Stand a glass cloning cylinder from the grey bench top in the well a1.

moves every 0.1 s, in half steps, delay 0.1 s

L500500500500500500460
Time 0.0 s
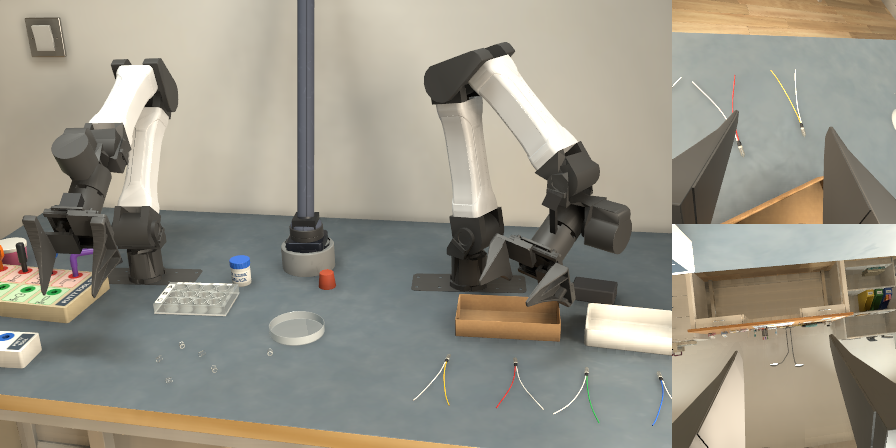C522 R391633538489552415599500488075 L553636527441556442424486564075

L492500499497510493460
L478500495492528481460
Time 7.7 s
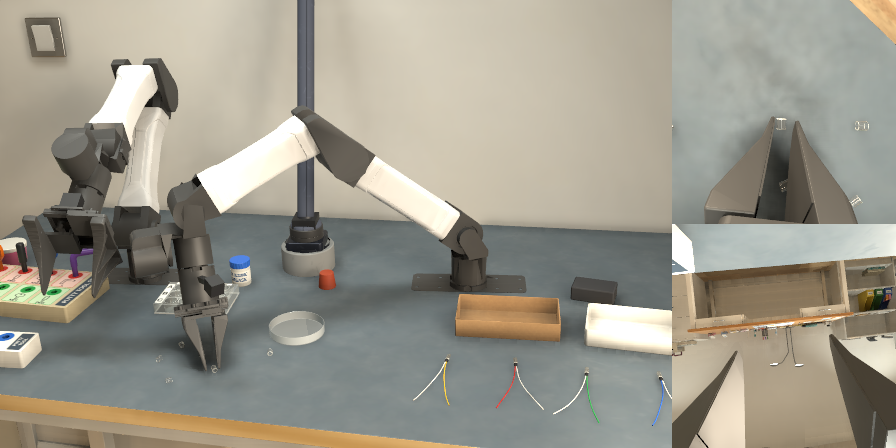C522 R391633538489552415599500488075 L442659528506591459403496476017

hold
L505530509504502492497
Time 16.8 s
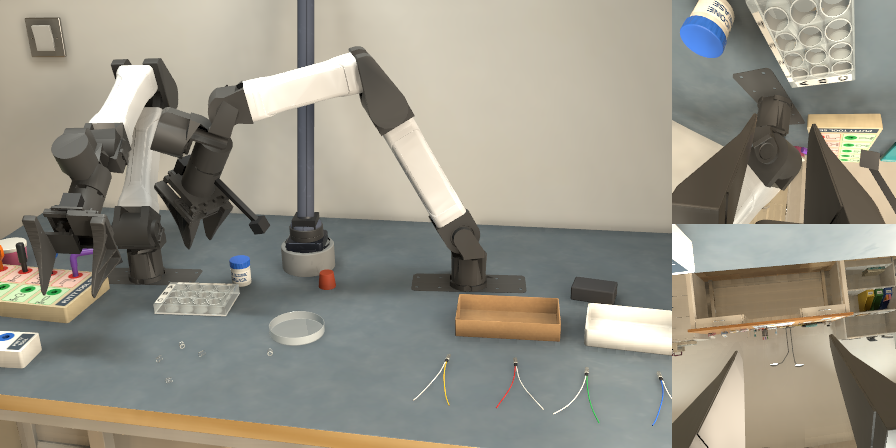C522 R391633538489552415599500488075 L430630590453581534437497422046

L475512551491462479500
L481522546490458475500
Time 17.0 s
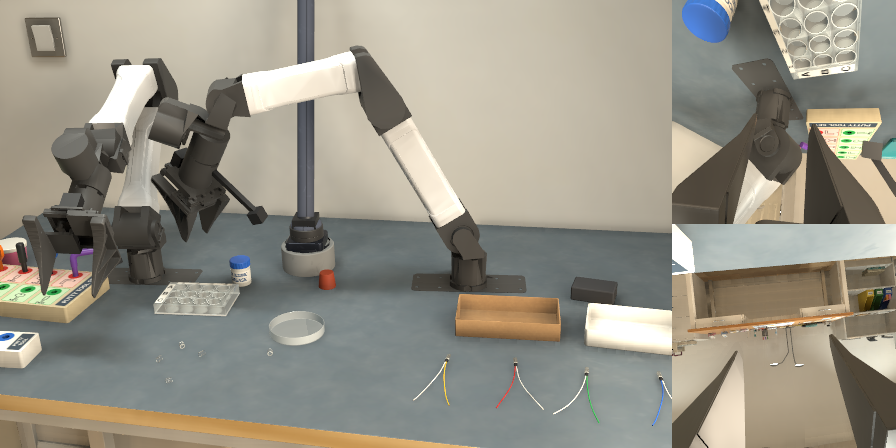C522 R391633538489552415599500488075 L427628594452582531441496419046

L489524534490460475500
L497516518491466479500
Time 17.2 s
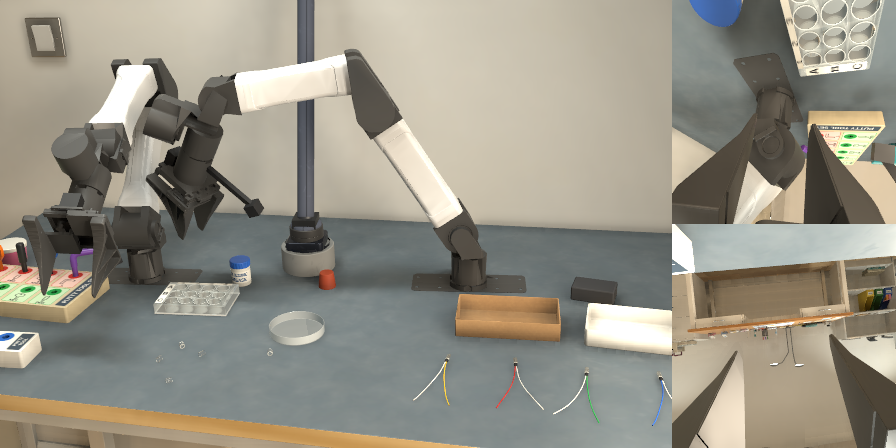C522 R391633538489552415599500488075 L425630598454585526447497415046

hold
hold
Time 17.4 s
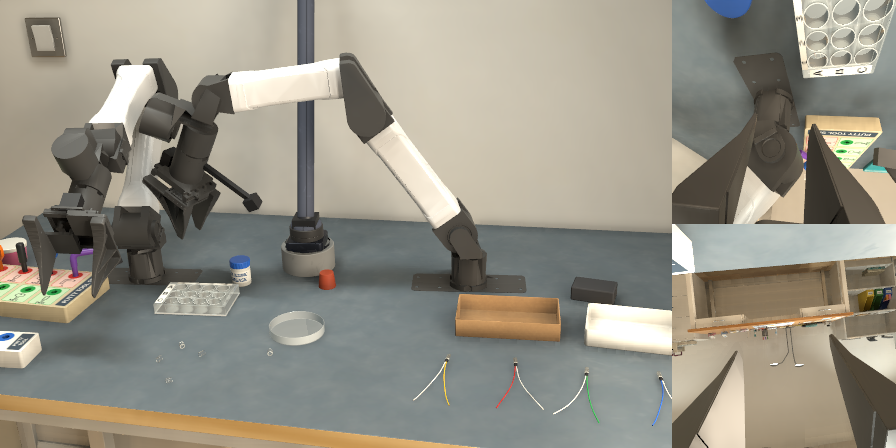C522 R391633538489552415599500488075 L425630600455586522452497412046

hold
hold
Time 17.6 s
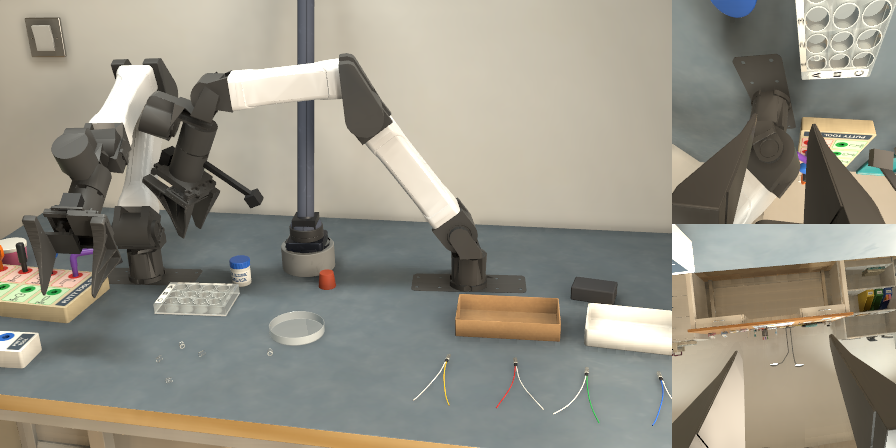C522 R391633538489552415599500488075 L425629599455587520454497411046

hold
hold
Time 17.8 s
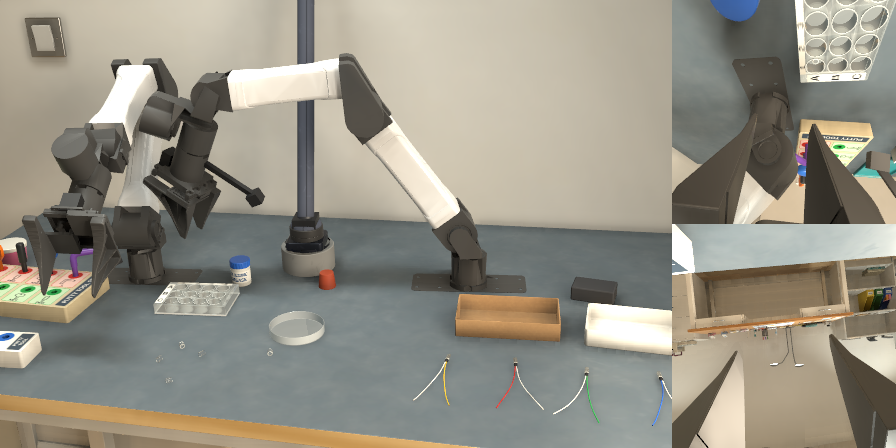C522 R391633538489552415599500488075 L426630599456587520455497411046

hold
hold
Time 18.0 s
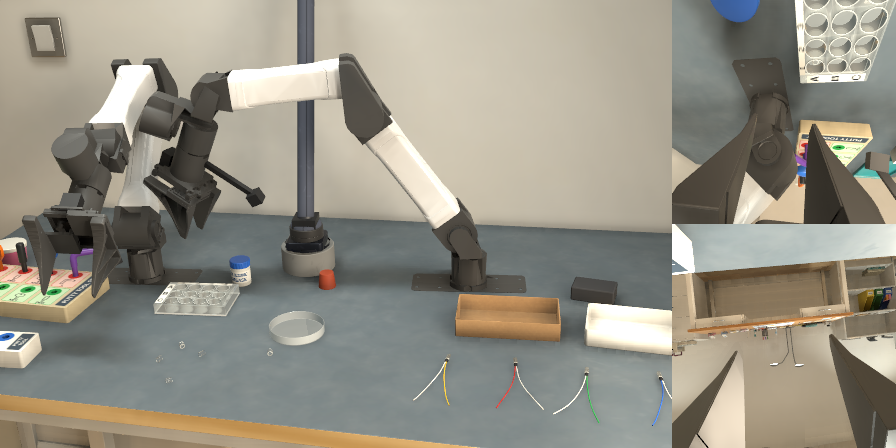C522 R391633538489552415599500488075 L426630599456588520455497411046

hold
hold
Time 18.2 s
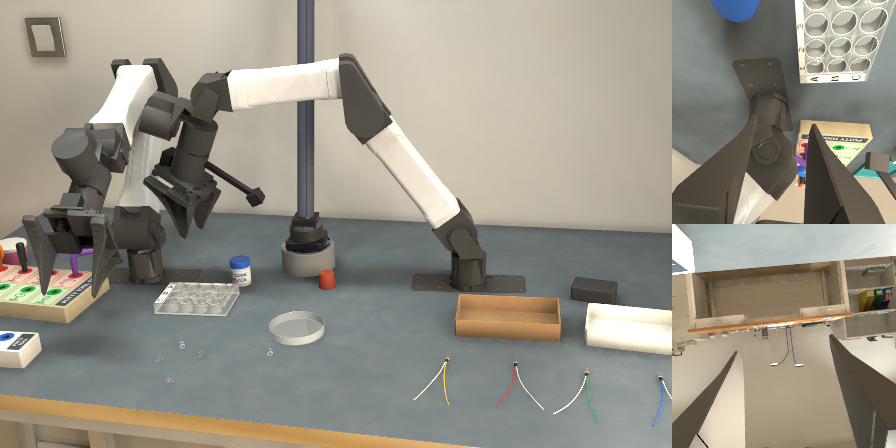C522 R391633538489552415599500488075 L426630599456588520455497411046

hold
hold
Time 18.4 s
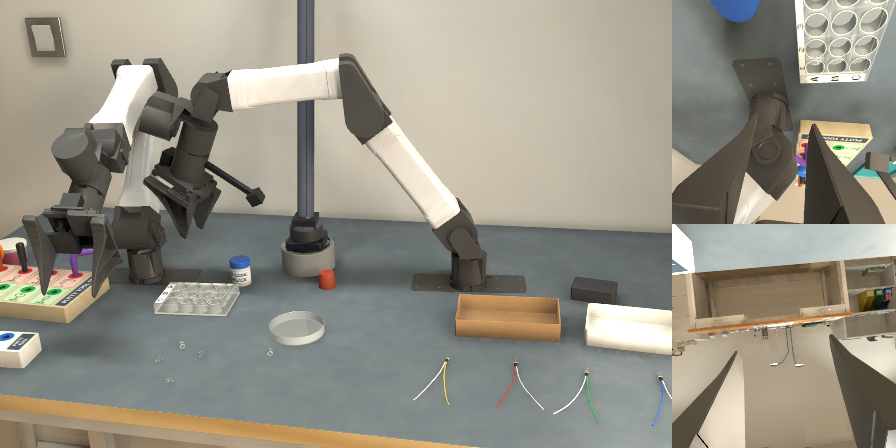C522 R391633538489552415599500488075 L426630599456588520455497411046

hold
hold
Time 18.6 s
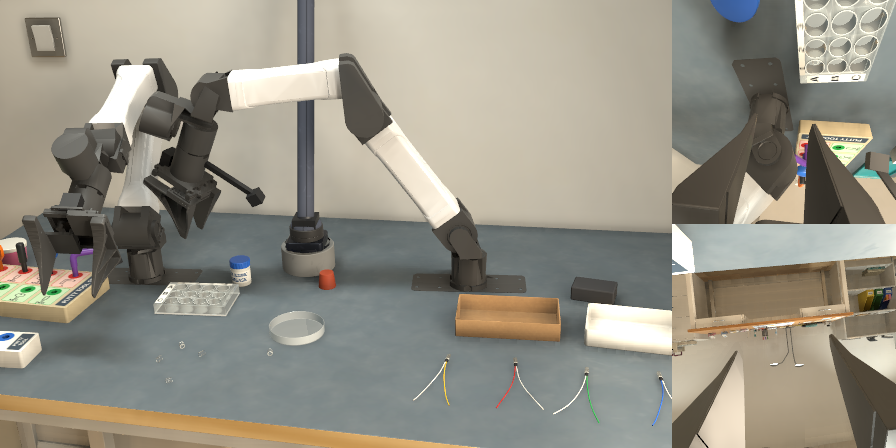C522 R391633538489552415599500488075 L426630599456588520455497411046

done
